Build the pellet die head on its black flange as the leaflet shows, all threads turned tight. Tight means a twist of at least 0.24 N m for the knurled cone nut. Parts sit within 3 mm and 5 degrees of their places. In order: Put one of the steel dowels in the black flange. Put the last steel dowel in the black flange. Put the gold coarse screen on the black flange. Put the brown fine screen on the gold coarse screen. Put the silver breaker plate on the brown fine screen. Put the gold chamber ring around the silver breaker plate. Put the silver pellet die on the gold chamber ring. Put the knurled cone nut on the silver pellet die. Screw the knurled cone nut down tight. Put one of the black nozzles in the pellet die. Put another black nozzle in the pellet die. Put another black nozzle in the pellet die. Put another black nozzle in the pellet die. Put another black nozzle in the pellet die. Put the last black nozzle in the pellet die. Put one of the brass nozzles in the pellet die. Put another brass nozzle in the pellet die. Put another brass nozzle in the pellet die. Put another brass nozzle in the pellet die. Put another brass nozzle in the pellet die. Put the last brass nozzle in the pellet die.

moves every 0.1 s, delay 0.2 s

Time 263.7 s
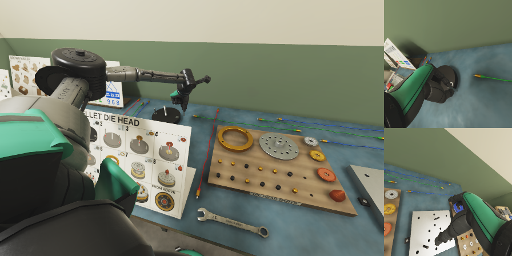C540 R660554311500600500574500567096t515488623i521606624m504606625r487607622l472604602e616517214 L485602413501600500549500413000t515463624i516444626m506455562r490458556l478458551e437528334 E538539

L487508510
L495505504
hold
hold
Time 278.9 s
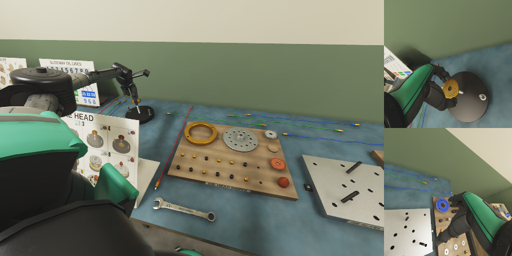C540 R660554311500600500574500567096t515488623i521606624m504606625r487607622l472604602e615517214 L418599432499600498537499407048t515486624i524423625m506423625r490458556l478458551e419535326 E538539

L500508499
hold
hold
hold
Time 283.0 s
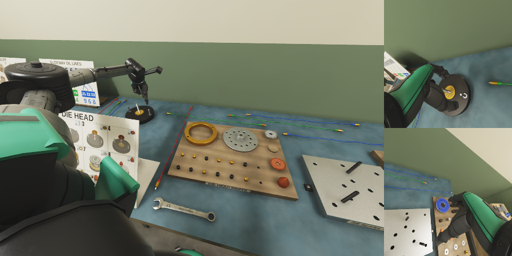C540 R660554311500600500574500567096t515488623i521606624m504606625r487607622l472604602e616517214 L434595429499600499538499407069t515495625i524411626m507411625r490460566l478461559e419532326 E538539

L565502477e518492510
L565503475e521493510
L565504473e524495511
L564504472e527495511
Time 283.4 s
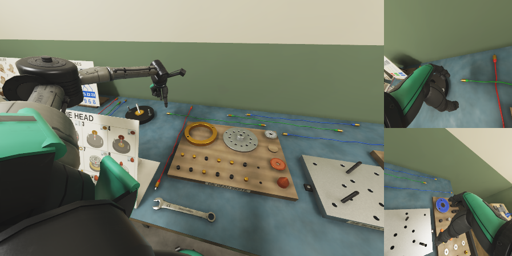C540 R660554311500600500574500567096t515488623i521606624m504606625r487607622l472604602e615517214 L464596420499600499538499407069t515495625i524411626m507411625r490460566l478461559e424530329 E538539

L563503471500500499500e530495511
L562504469e533496509
L561505467e535497509
L560505466e538498508
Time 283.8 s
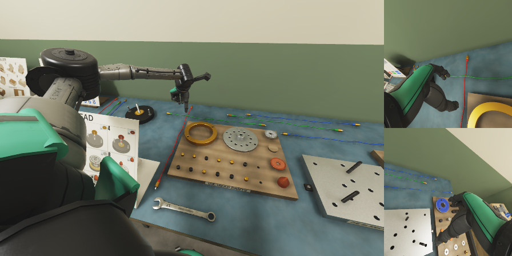C540 R659554311500600500574500567096t515488623i521606624m504606625r487607622l472604602e615517214 L490597409499600499538500407069t515495625i524411626m507411625r490460566l478461559e435528334 E538539

L559505465e539499506
L559506464e542500504
L558506462e545502502
L556506461500500499500e544501499
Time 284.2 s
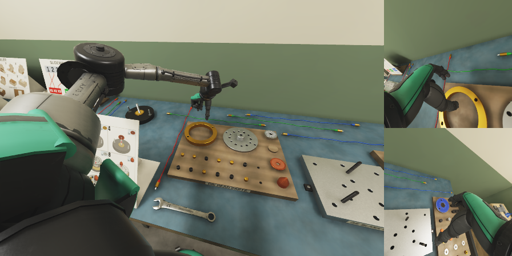C540 R660554311500600500574500567096t515488623i521606624m504606625r487607622l472604602e615517214 L515599396500600499538499407069t515495625i524411626m507411625r490460566l478461559e450527337 E538539

L555506459e545502496
L554508458e547504493
L554507456
L552508455
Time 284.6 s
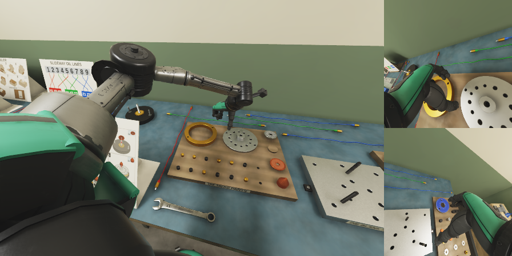C540 R660555311500600500574500567096t515488623i521606624m504606625r487607622l472604602e615517214 L536602382500600499538499408069t515495625i524411626m507411625r490460566l478461559e469528337 E538539

L551508454
L549509453e549509478
L547510452
L543509454501500499500
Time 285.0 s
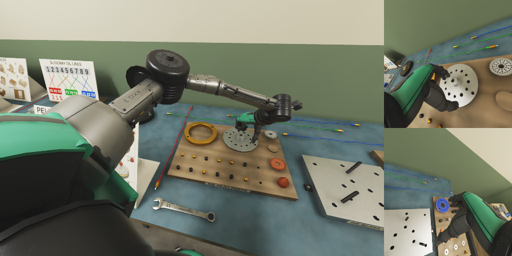C540 R660555311500600500574500567096t515488623i521606624m504606625r487607622l472604602e615517214 L558605364500600499538499408069t515495625i524411626m507411625r490460566l478461559e488532332 E538539

L535511459
L527510467
L518509477
L511508486
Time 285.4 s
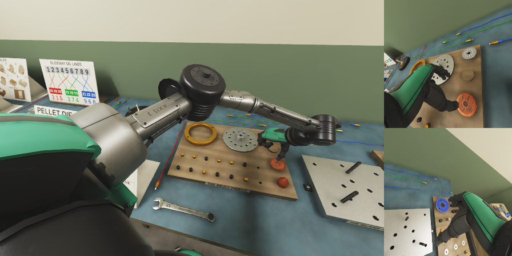C540 R660555311500600500574500567096t515488623i521606624m504606625r487607622l472604602e615517214 L578610344501600500538500408069t515495625i524411626m507411625r490460566l478461559e505537322 E538539

L505505494
hold
hold
hold
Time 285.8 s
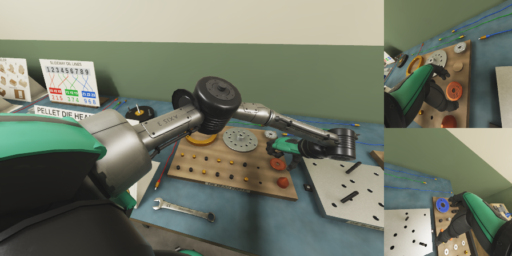C540 R660555311500600500574500567096t515488623i521606624m504606625r487607622l472604602e615517214 L583613337501600500538499408069t515495625i524411626m507411625r490460566l478461559e511540316 E538539

hold
L500508498t500498500i500501500m500503501e501509499
L500516496500500501500t500495500i500503500m500505501e501518497
L499516496m500505500e501518497
L500508499t500496500i500503500m500505500e500511498
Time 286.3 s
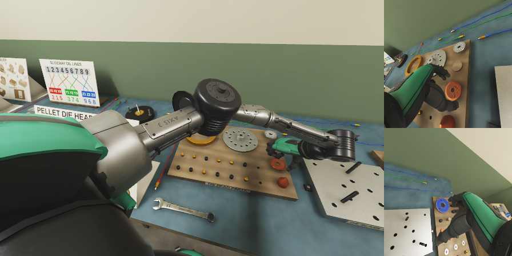C540 R660555311500600500574500567096t515488623i521606624m504606625r487607622l472604602e615517214 L583615336501600500538499408067t515494625i524411626m507412626r490460566l478461559e511541316 E538539

Lt500496500i500503500m500505500
Lt500496500i500503500m500505500
Lt500496500i500503500m500505500
Lt500496500i500504500m500506500
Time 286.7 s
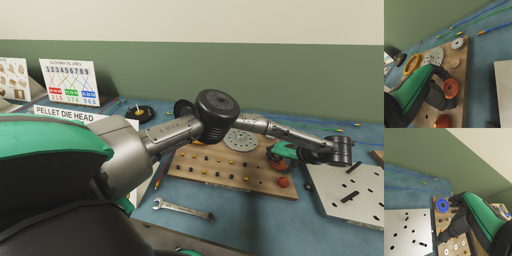C540 R660554311500600500574500567096t515488623i521606624m504606625r487607622l472604602e615517214 L583618336500600500538500408057t515489625i524415626m507419626r490460566l478461559e511546315 E538539

L499499500t500501500m500501500
L498495501i500504500
L496489503i500505500
L488484510i500505500
L479482518i500506500
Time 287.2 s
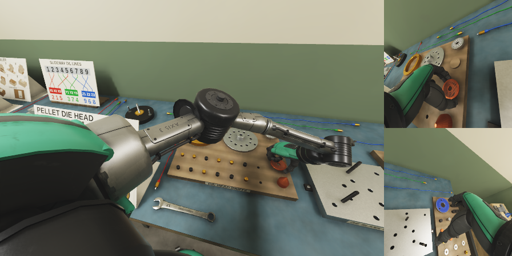C540 R660554311500600500574500567096t515488623i521606624m504606625r487607622l472604602e615517214 L583618336500600500538500408053t515489625i524420626m507421626r490460566l478461559e511546316 E538539

L468483528i500506500
L460483534i500507500
L453485538i500507500e452485530
L449486540i500507500e451482526
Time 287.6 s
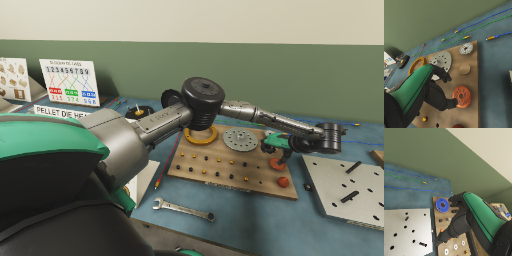C540 R660554311500600500574500567096t515488623i521606624m504606625r487607622l472604602e615517214 L575611343500600500538500408049t515489625i524427626m507421626r490460566l478461559e502541324 E538539

L447488539i500507500
L446488539i500507500
L446490538i500507500
L446491538i500507500e447491508
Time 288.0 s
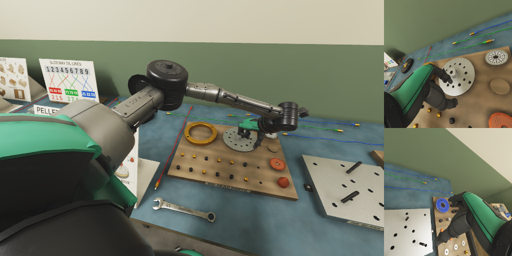C540 R660554311500600500574500567096t515488623i521606624m504606625r487607622l472604602e615517214 L555605358500600500538500408045t515489625i524436626m507421626r490460566l478461559e482535334 E538539

L445492537i500507500
L444492536i500507500
L444493536t500492499i499504498m500504499
L444493535t500495500i500503499m500503500e454497494
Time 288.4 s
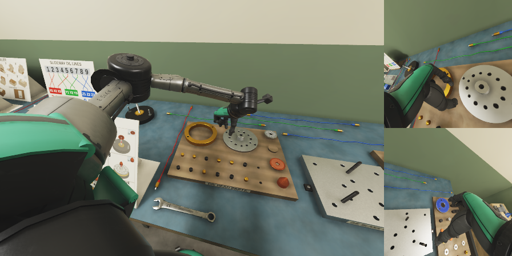C540 R660555311500600500574500567096t515488623i521606624m504606625r487607622l472604602e615517214 L533602374500600500538500407040t515489625i524444626m507421626r490460566l478461559e460532338 E538539

L443493535t500493500m500505500e455498491
L443494534t499494500m500505500e458499489
L442495533t499494500i500501500m500506500e461501487
L442495532t500494500m500505500e464502486
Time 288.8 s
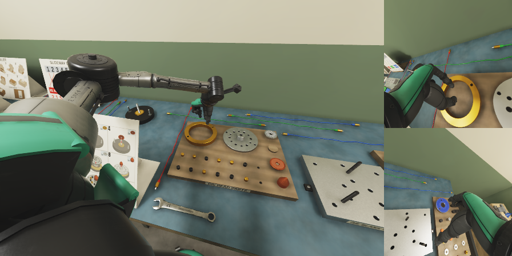C540 R660554311500600500574500567096t515488623i521606624m504606625r487607622l472604602e615517214 L513599386500600500538500407031t516483624i524449625m507424625r490460566l478461559e441531336 E538539

L441495532t500494500m500505500e468502486
L441497531t500494500m500505500
L441496531t500494500m500505500
L441496530t500494500m500505500
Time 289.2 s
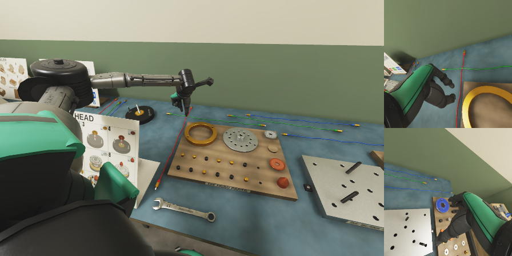C540 R660555311500600500574500567096t515488623i521606624m504606625r487607622l472604602e616517214 L486597401500600500538499407019t515475624i524450625m507432625r490460566l478461559e426532330 E538539

L440497529t500495500m500506500
L439498528t500495500m500506500
L439499528t500495500m500506500
L439499527t500495500m500506500
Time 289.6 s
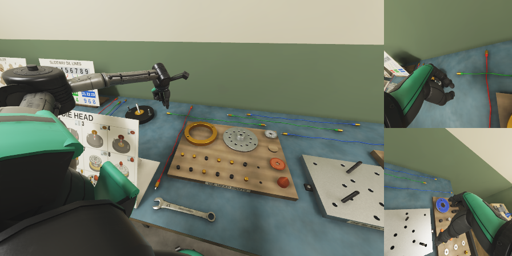C540 R659554311500600500574500567096t515488623i521606624m504606625r487607622l472604602e615517214 L465596412501600500538499407010t515469624i524450625m507438626r490460566l478461559e417534325 E538539

L440500525t500495500m500506500
L443502523500500501500t500495500m500505500
L451503519t500495500e505498504
L460504514t500496499i499501500m500502499
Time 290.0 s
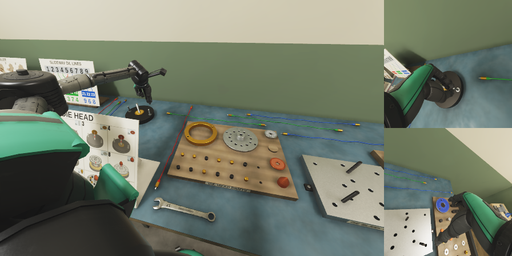C540 R660554311500600500574500567096t515488623i521606624m504606625r487607622l472604602e615517214 L437596424501600500538499407000t515462625i524450625m507446626r490460566l478461559e414535323 E538539

L472505510t501491497i499504499m499505498r500500498l501500499
L483507506t501488495i498507497m499507496r500500497l501500497
L493504503t500495499i499503499m500503499
Lt500497499m500501499r500500497l500500497
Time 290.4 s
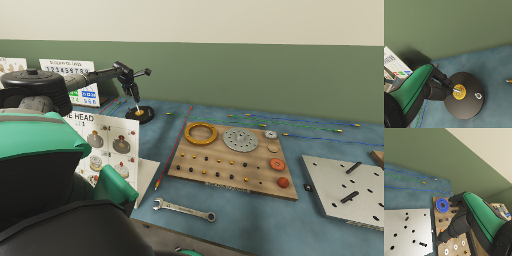C540 R660555311500600500574500567096t515488623i521606624m504606625r487607622l472604602e616517214 L420598430501600499538499407000t515459624i524449626m506449625r490460566l479461559e416536325 E538539

Lr500500497l500500498
Lt500497499i500502499m500501499r500499498l500499499
hold
Lt500496499m500502499
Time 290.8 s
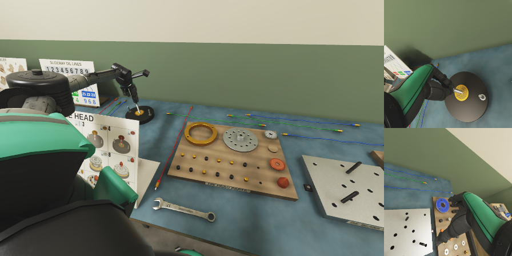C540 R660555311500600500574500567096t515488623i521606624m504606625r487607622l472604602e615517214 L418599431500600500538500407000t515458624i523450626m506450625r490460562l479461556e417536325 E538539

Lt500497499
L505497499t500506501i501492502m500492502r500500501l500501501
L512494498t500524501i502476502m501479502r500501503l500501503
L525493496t500534500i500466500m502464500r500502503l500501504
